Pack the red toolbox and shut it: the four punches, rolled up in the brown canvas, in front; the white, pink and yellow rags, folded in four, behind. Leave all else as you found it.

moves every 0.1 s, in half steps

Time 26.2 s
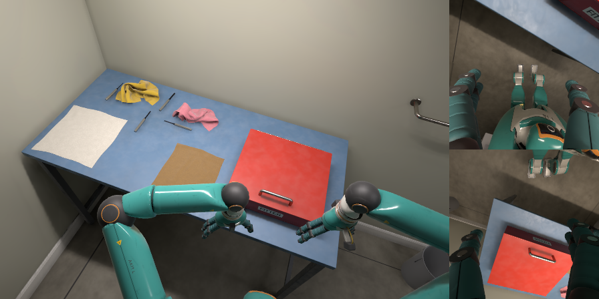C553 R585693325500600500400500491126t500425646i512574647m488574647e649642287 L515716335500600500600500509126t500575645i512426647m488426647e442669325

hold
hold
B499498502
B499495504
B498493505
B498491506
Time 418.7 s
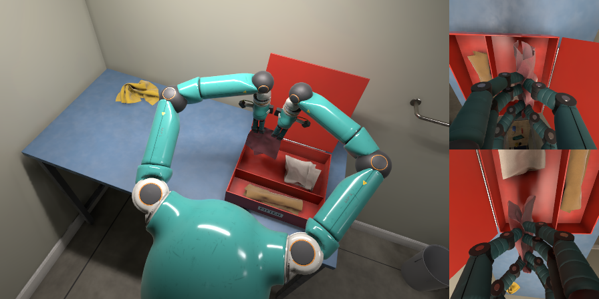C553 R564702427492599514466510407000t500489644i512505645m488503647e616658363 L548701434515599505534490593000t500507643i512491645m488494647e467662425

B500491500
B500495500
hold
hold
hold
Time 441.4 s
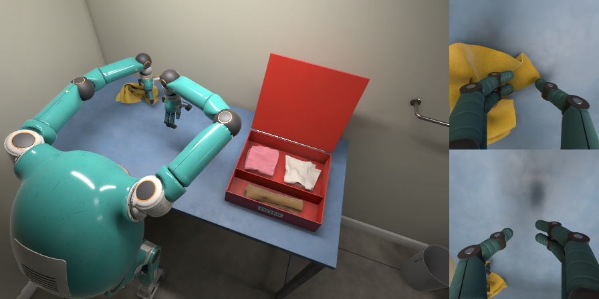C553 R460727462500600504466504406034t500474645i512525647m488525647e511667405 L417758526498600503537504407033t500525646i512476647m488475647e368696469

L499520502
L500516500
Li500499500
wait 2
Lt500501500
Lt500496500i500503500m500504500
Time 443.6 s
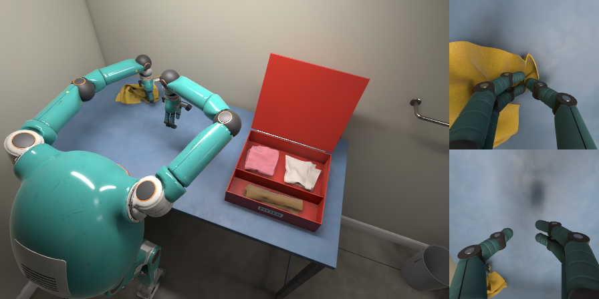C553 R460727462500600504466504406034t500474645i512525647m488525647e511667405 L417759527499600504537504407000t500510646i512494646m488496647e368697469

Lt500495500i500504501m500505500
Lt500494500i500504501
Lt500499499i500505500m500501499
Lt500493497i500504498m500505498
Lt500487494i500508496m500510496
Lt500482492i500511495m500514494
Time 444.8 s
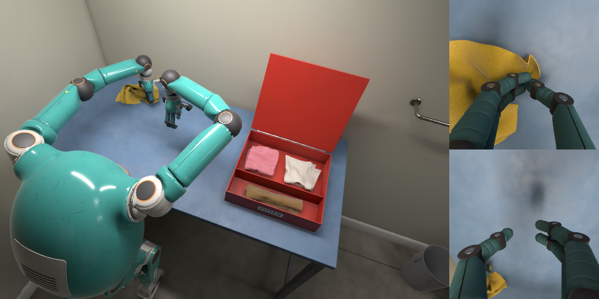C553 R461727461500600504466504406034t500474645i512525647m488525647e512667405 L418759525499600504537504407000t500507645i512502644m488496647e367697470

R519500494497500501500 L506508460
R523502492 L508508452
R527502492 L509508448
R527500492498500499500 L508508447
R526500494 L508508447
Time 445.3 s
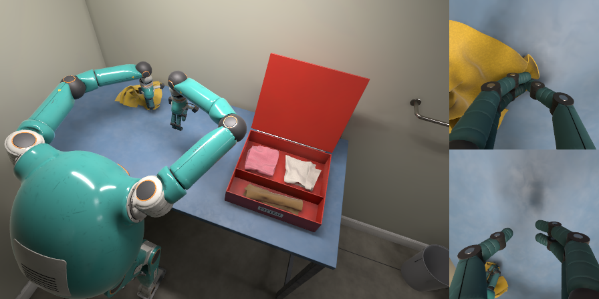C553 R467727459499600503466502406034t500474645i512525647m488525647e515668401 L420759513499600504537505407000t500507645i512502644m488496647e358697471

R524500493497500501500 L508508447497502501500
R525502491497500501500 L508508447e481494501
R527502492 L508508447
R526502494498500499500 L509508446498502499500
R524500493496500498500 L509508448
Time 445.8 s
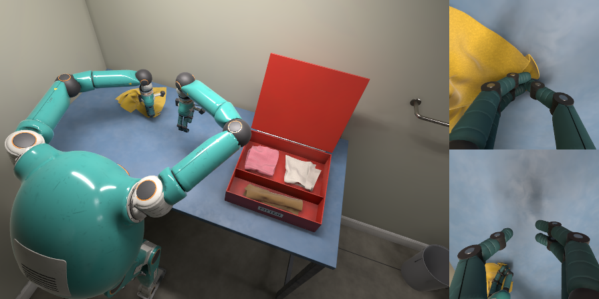C553 R474727457499600501466501406034t500474645i512525647m488525647e519669397 L423759499499600504536504407000t500507645i512502644m488496647e353695472

R525500491 L509508448
R527500492497500501500 L508508447
R527500492 L508508447
R524500493497500501500 L508508447497502501500
R524500493 L508508447
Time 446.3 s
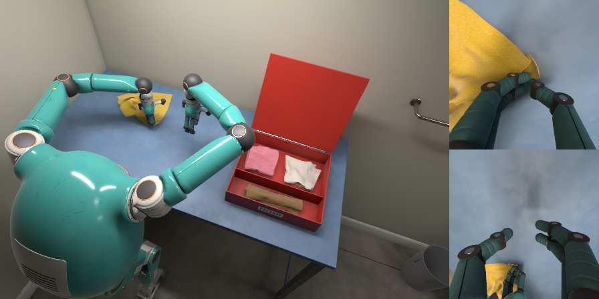C553 R481727454499600499466498406034t500474645i512525647m488525647e522669393 L425759486499600504535504406000t500507645i512502644m488496647e352695472

R524502493 L508508447
R524502493498500499500 L508508452
R522500493 L507508456499502502500
R516500495497500501500 L505508464
R513500498 L503508472
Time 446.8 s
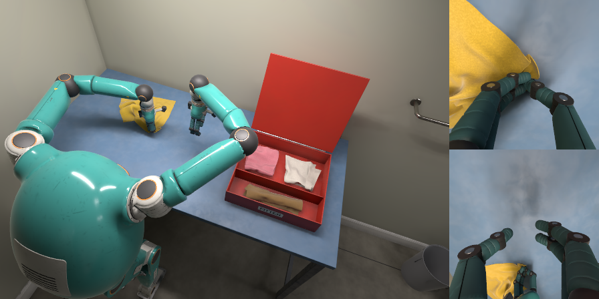C553 R487727452499600497466497406034t500474645i512525647m488525647e524670389 L427759475498600504534504406000t500507645i512502644m488496647e354695472

R507500499 L501508485
L499508493
hold
hold
R494502506500502500500 L496508486
R488504514500506500500 L494508474
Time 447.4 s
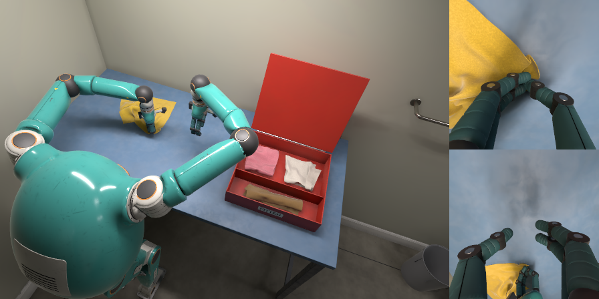C553 R487728453499600497466497406034t500474645i512525647m488525647e524670390 L427759473498600504534504406000t500507645i512502644m488496647e354695472

R482504522500508500500e483494523 L490508463
R479504527500510500500 L487508457
R478502529500510500500 L487508452
R476506528500510500500 L487508452
R476504528500510500500 L487508452
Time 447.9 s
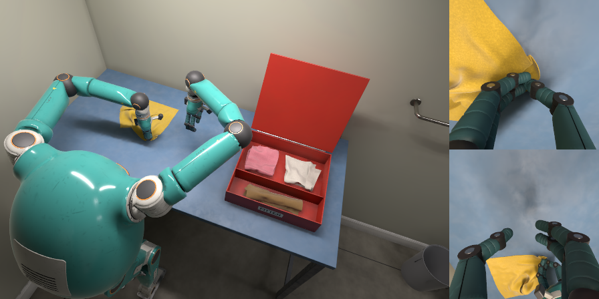C553 R481728459498600497457496410034t500474645i512525647m488525647e519670397 L425759462499600504534504406000t500507645i512502644m488496647e352695472

R476504528500512500500 L487510452
R479506527500512500500 L488510450
R479506527500510500500 L486510450
R476504528500510500500 L486510450
R476504528500510500500 L487510452
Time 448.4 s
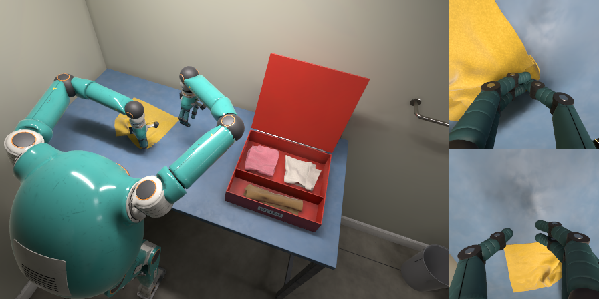C553 R475730467498600496448496415034t500474645i512525647m488525647e513671404 L422759449499600504534504406000t500507645i512502644m488496647e353695472

R479504527500510500500 L487510452
R479504527500510500500 L487510452
R476504528503510499500 L486510450
R476504528503510499500 L485510451
R480504525500510500500 L488510455
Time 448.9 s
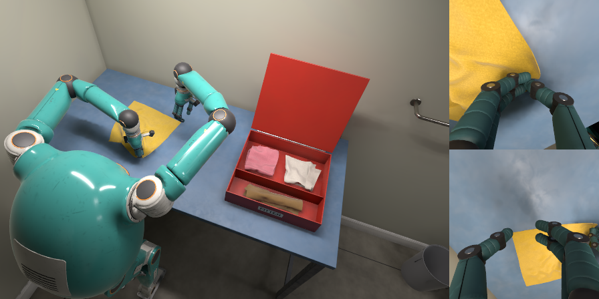C553 R469731474498600497440497420034t500474645i512525647m488525647e507672411 L419759437499600504534504406000t500507645i512502644m488496647e355696472

R481504524500508500500 L489510460
R485504519500506500500 L491510466
R488502514500506500500 L492510473
L494510486
hold
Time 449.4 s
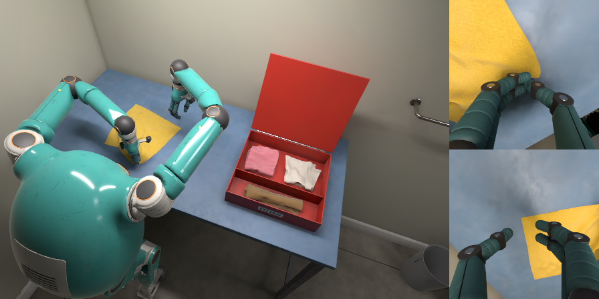C553 R465732478498600497436496423034t500474645i512525647m488525647e502673415 L418759430499600504534504406000t500507645i512502644m488496647e358696471

hold
L497502496
L497494496
L499486497
L498482499
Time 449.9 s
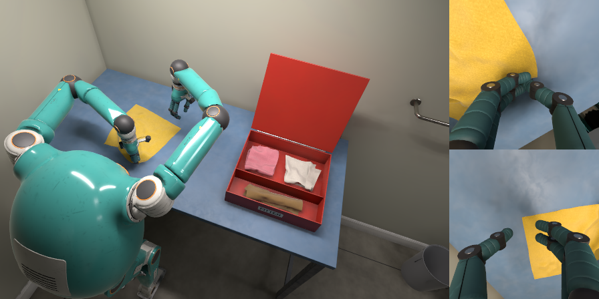C553 R465731478498600497436496423034t500474645i512525647m488525647e502672415 L417757429498600503534504406000t500504644i512501645m488500646e358696471

L498482499
L500484500m500510495e499482502
L500488500
hold
hold
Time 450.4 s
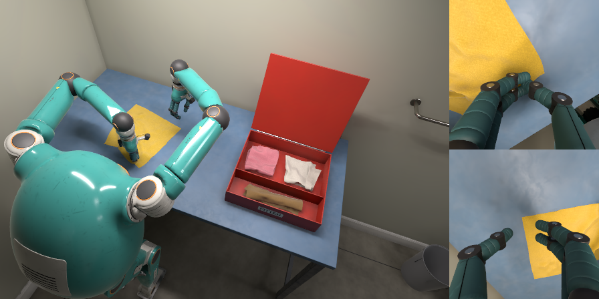C553 R465731478498600497436496423034t500474645i512525647m488525647e502673415 L417754429498600503534504406000t500504644i512501645m488501646e358692471

hold
Lt500498499i500498500m500498499
hold
Lt500495498i500501499m500501498
Lt500492496i500505498m500505497
Lt500498499i500500501m500501500
Lt500501500i500498501m500499500
hold
Lm500499500
hold
R498502499t500499500i500501500 L497498501500496500500t500502500i500496501m500497501
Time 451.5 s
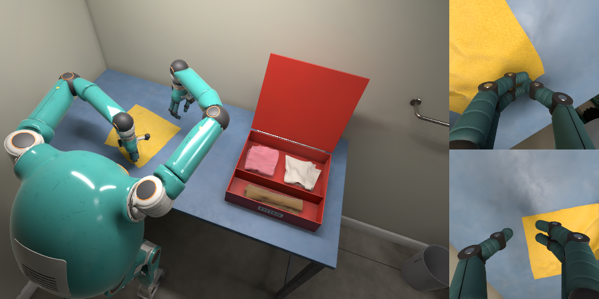C553 R465731478498600497436496423034t500474645i512525647m488525647e502673415 L417754429498600503534504406000t500504644i512498645m488498646e358692471

R493504496500498500500 L494490503500486500500t500511501i500487502m500488502
R487506491 L492482507500476500500t500521501i500477502m500479501
R484508487500496500500 L489476508500468500500t500521500i500478501m500478500
R483510484 L486474509500464500500t500514500m500485500
R483512484502496501500e506494494 L484472509500464500500t500506500m500493500
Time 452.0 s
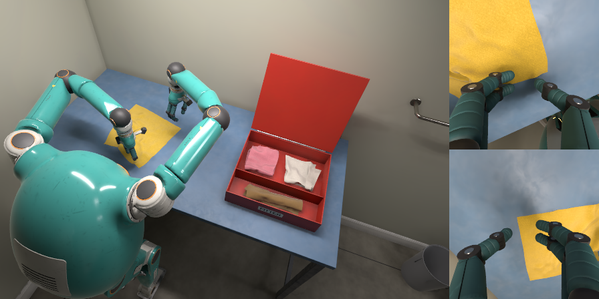C553 R462733476498600497438496422036t500473645i512526647m488525647e503673415 L415749431498600503555504417033t500526645i512476647m488476647e354689472

R483510484500496500500 L485474510500464500500
R482510483500496500500 L485474510500464500500
R481510485500496500500 L487478511500464500500
R482510486499496502500 L488484514500462500500t500499500i500501500m500501500
R482512486499496502500 L490488519498462499500
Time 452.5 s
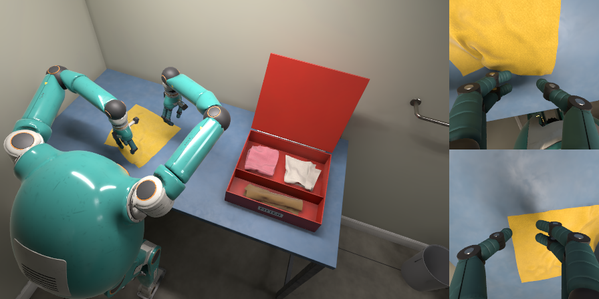C553 R457736472498600497441497419036t500473645i512526647m488525647e503672414 L411743434497600502580503440037t500528645i512473647m488474647e349685472

R483512484500496500500 L490492522500464500500
R482512486 L491494520500464500500
R482510486500496500500 L491494520500464500500e481488497
R482512486 L493494521499464502500e478488499
R482512486500496500500 L492494523500464500500
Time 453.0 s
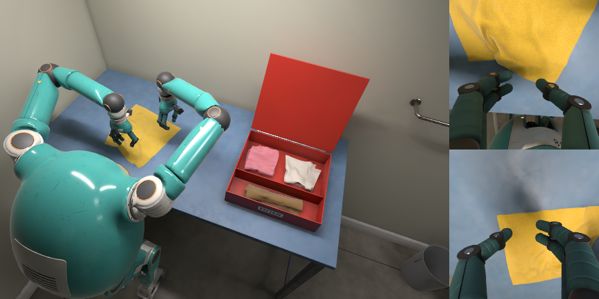C553 R452739468498600497444497418036t500473645i512526647m488525647e503673414 L408741440497600501596503471036t500527645i512474647m488474647e343683471

R482514486 L490496522500462500500
R482514486500498500500 L490494522500462500500
R482514488 L491494520500464500500
R482514488 L491494520500464500500
R482514488 L491496520500464500500
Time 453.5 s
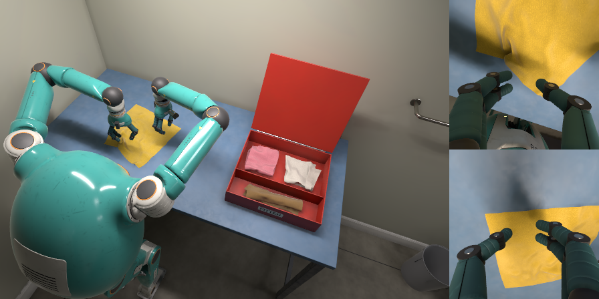C553 R447743464498600497445497417036t500473645i512526647m488525647e502674415 L406739445497600500600503506036t500527645i512474647m488474647e337682470

R482514488 L492496523500464500500
R483516489 L492494523500462500500
R485516490 L491494520500462500500
R483516489 L491494520500464500500
R482516488 L491494520500464500500e482488495
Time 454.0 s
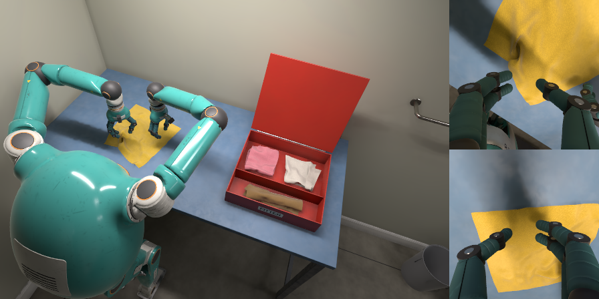C553 R442747461498600497445497417036t500473645i512526647m488525647e501676417 L404738451497600499592503540036t500527645i512474647m488474647e333681470

R482516491 L490494522500464500500
R482516491 L492494523500464500500
R483516489 L492496523500464500500
R483516489 L491496520500464500500
R483514489 L492494519500464500500
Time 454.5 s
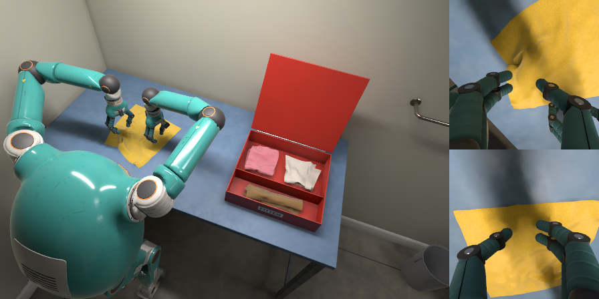C553 R438751458498600497445497417036t500473645i512526647m488525647e499678419 L401736457498600498573503568036t500527645i512474647m488474647e328679468

R485514490 L492494519500468500500
R488512493 L493496517500474500500
R491508495 L496498512500478500500
R493506496 L496498507500486500500
L498498504
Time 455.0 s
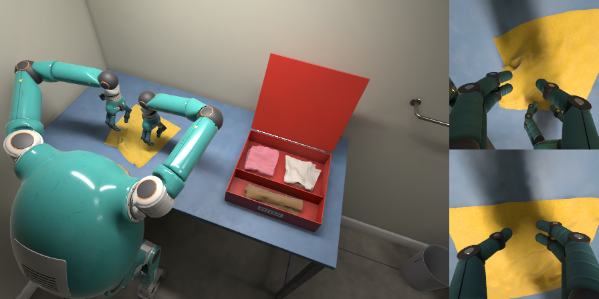C553 R435754457498600497445497417036t500473645i512526647m488525647e497679420 L400735461498600497555503583036t500527645i512474647m488474647e326678468

hold
hold
R503506499
R503514499
R504520497
R504518497499498502500
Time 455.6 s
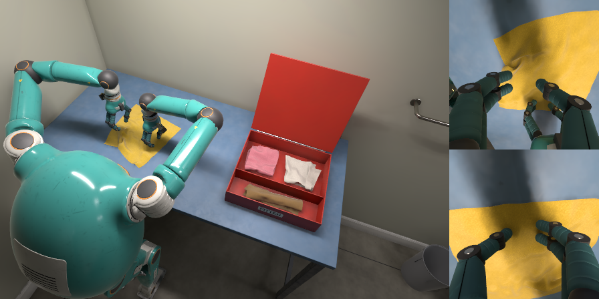C553 R435757456498600497445497417036t500473645i512526647m488525647e497680420 L400735461498600497555503583036t500527645i512474647m488474647e326678468

R504518497
R504518497
hold
hold
R510508494
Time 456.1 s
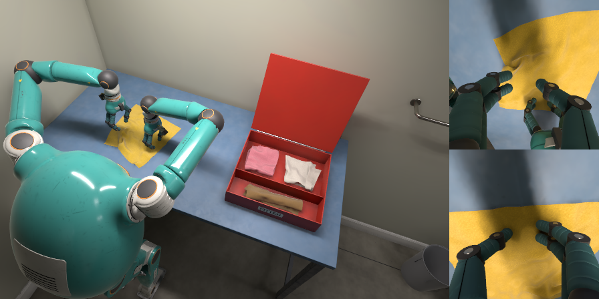C553 R435759456498600498445497416035t500473645i512526647m488525647e498682420 L400735461498600497555503583036t500527645i512474647m488474647e326678468

R521508491t500500501
R532508487
R540508485
R542508484t500497501
R542508484
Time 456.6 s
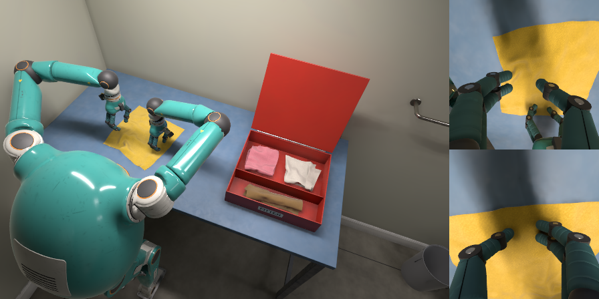C553 R443759453497600498446497416033t500476645i512526647m488525647e505681415 L400735461499600497555503583036t500527645i512474647m488474647e326678468

R542508484e528496477
R542508484t500496502e529494475
R542508484
R542508484t500495502
R544508485
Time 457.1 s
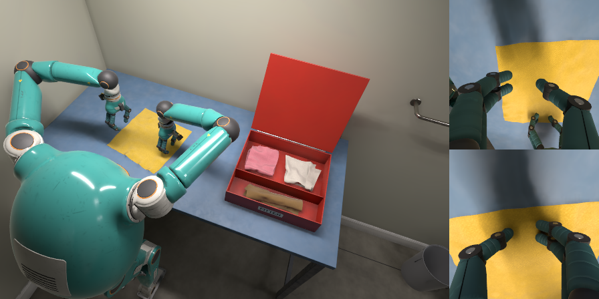C553 R453759450498600498446497416034t500474646i512526647m488525647e512680409 L399735461499600497555503583036t500527645i512474647m488474647e326678468

R542510484t500495501
R540510485
R537510486
R529510488t500496501
R524510490t500496501
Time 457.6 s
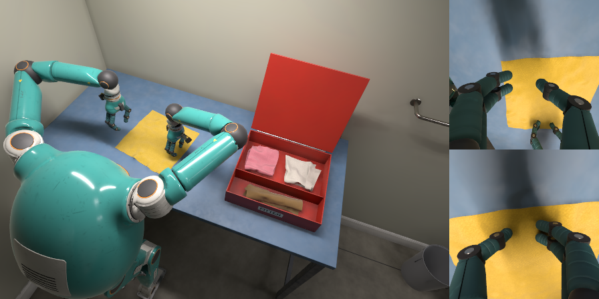C553 R462759447498600498446497416036t500473645i512526647m488525647e518680402 L400735461499600497555503583036t500527645i512474647m488474647e326678468

hold
hold
hold
L510510507500498500500
L519520515
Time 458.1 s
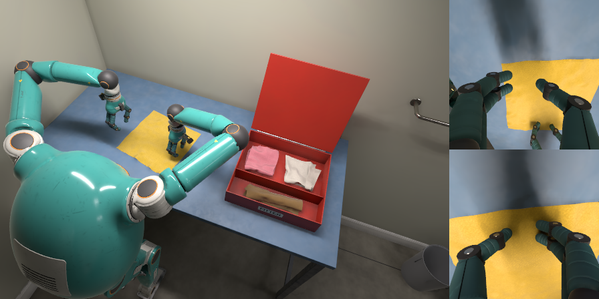C553 R463759446498600498446497416036t500472645i512526647m488525647e519680401 L400736461499600497555503584036t500527645i512474647m488474647e326679468

L527528521499498502500
L532534526
L533538527500498500500
Rt500497501 L532538529501496498500e530516507
L532536529500496500500
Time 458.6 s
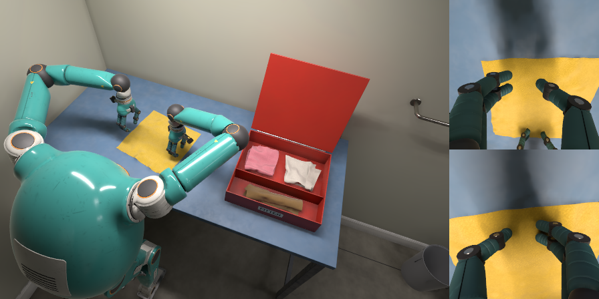C553 R463759446498600498446497416036t500473645i512526647m488525647e519680401 L408745468498600497553504585036t500527645i512474647m488474647e334684470

L533536527500498500500
L531542523500498500500
L524542519
L516536513
Rt500498502 L509528509
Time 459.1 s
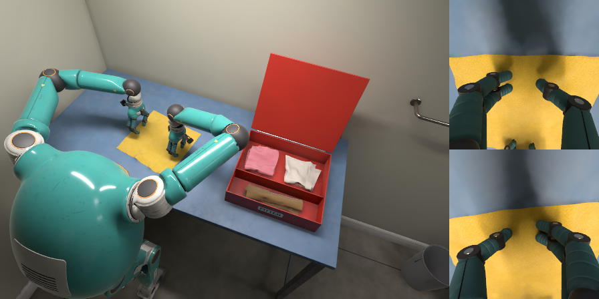C553 R463759446498600498446497416036t500473645i512526647m488525647e519680401 L415756474498600496551504586036t500527645i512474647m488474647e342690472

hold
L502504501
hold
Rt500497501
L500502500
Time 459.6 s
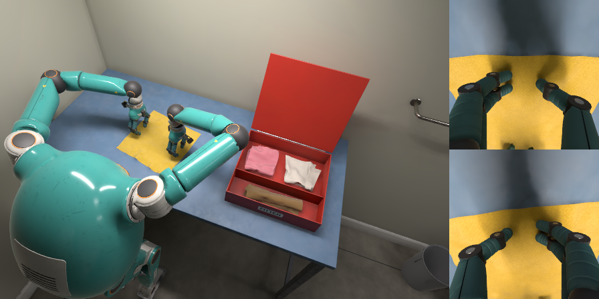C553 R463759446498600498446497416035t500473646i512526647m488525647e519679401 L415758474498600497551504586036t500527645i512474647m488474647e342691472

R501512498497498501500 L502512501
R500512500497496501500 L502520501501498498500
R498512499t500497500 L500516500
hold
Lt500501501
hold
Rt500502501i500496500m500496500 Lt500497501i500504500m500504500
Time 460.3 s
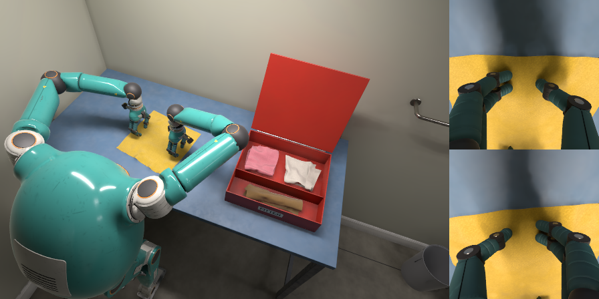C553 R463759446498600498447498415036t500473645i512526646m488525647e519680401 L415759474499600498551502586035t500527645i512474647m488474647e342692472

Rt500504500i500495500m500495500 Lt500496501i500505500m500505500
Lt500496500i500505500m500505500
Rt500505500i500495500m500495500 Lt500495500i500505500m500505500
Ri500496500m500495500 Lt500495500i500505500m500505500
Ri500496500m500495500 Li500505500m500505500
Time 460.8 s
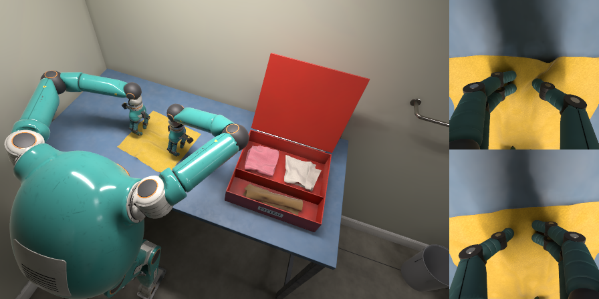C553 R463759446498600498447498415026t500476645i512519646m488519646e519680401 L415759474499600498551502586022t500520645i512481647m488481647e342692472

Rt500504500i500496500m500495500 Lt500496501i500505500m500505500
Rt500504500i500496500m500495500 Lt500496501i500505500m500505500
Rt500505500i500496500m500495500 Lt500496500i500505500m500505500
Ri500496500m500495500 Lt500496500i500505500m500506500
Rt500505500i500496500m500495500 Lt500496500i500505500m500506500
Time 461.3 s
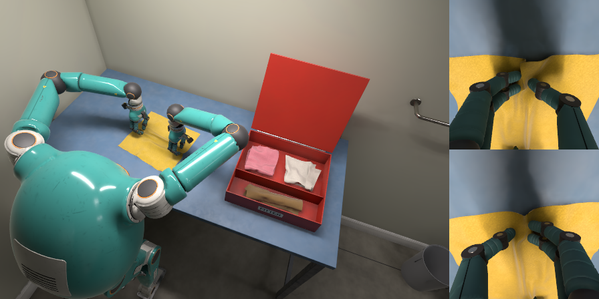C553 R463759446498600499447498415017t500478645i512514646m488512647e519680401 L415759474499600498551502586008t500514645i512488646m488488647e342692472

Rt500505500i500496500m500495500 Lt500496501i500505501m500505500
Rt500505500i500496500m500495500 Lt500496501i500504501m500505500
Rt500505500i500496500m500495500 Lt500496500i500505500m500506500
Rt500505500i500496500m500495500 Lt500495500i500506500m500506500
Rt500505500i500495500m500495500 Lt500499500i500506500m500507500
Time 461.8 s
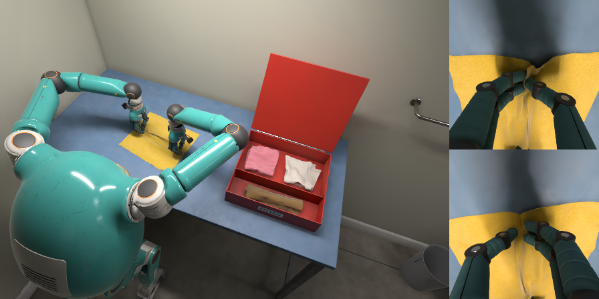C553 R463759446498600499447498415008t500482646i512508646m488506647e519680401 L415759474499600497551503586000t500509646i512494647m488494648e342692472

Rt500506500i500495500m500494500 Lt500497498i500503498m500504498
Rt500506499i500495500 Lt500489495i500508496m500509495
Rt500507499i500495500 Lt500483492i500512494m500513493
Rt500507499 Lt500482492i500513494m500514494
Rt500504500i500497500
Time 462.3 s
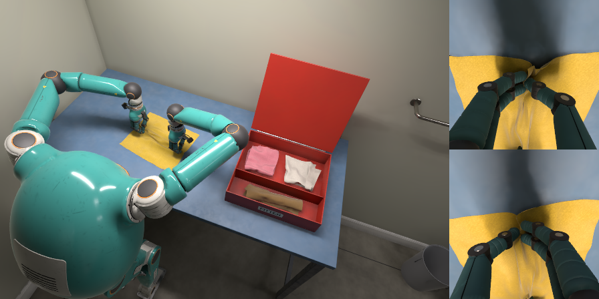C553 R463759447498600499447498415000t500485646i512502647m488501647e519680401 L415759474499600497551503586000t500509645i512496647m488496647e342692472

Rt500508497i500495498m500494497
Rt500513494i500491495m500490495
Rt500518491i500488493m500487493
Rt500517492i500489494
hold
hold
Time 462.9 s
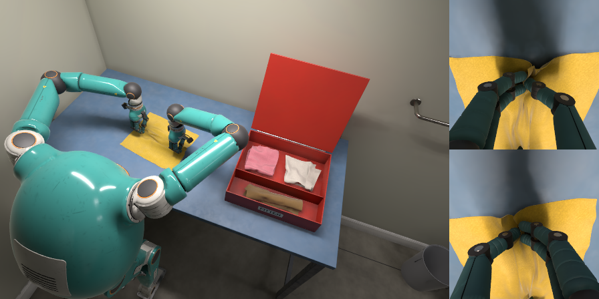C553 R463759446498600498447498415000t500486646i512500646m488500647e519680401 L415759474499600497551503586000t500508646i512496647m488496647e342692472

R502504496497498501500 L499500502
R501494498497496501500 L500492500
R500482500 L502482501
R499474502498498499500 L503472499
R497468501 L503466499
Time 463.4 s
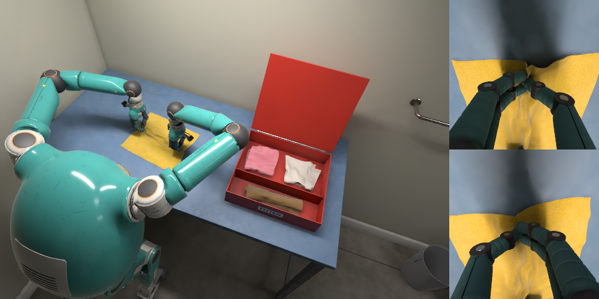C553 R463756446498600497449497414000t500489644i512496644m488499646e519678401 L416756474499600497551503586000t500508646i512496647m488497647e342690472

R497466501t500513494 L502466501
R500462500 L502464501
R500464500 L502462501
R502464501500502500500e497474494 L502462501500502500500
R500464500e497476494 L500466500
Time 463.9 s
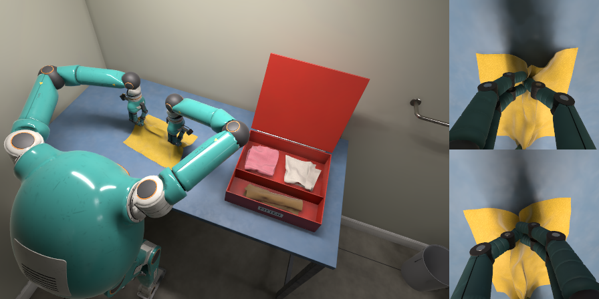C553 R463746446498600497449496414000t500490644i512496644m488499646e518673400 L416745474499600497551503586000t500508646i512496647m488497647e342685471

R500466500500502500500 L502468501
R501472498500502500500 L504470502500502500500
R501478498 L502478501
R500480500 L501480503
R500490500500502500500
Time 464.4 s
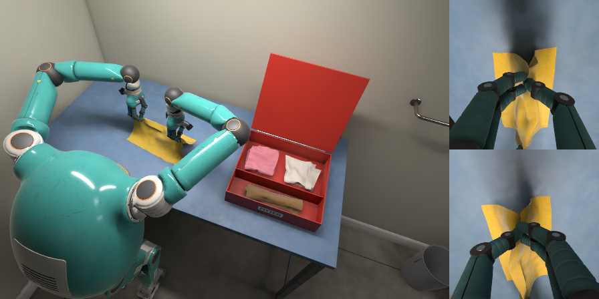C553 R463738446498600497448496415000t500490644i512496644m488499646e518669398 L417738475499600497552503585000t500508646i512496647m488497647e343681471

L500498500
R500500500
hold
hold
hold
hold
hold
hold
hold
hold
hold
Ri500494497
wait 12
R500488500 L500490500499502502500
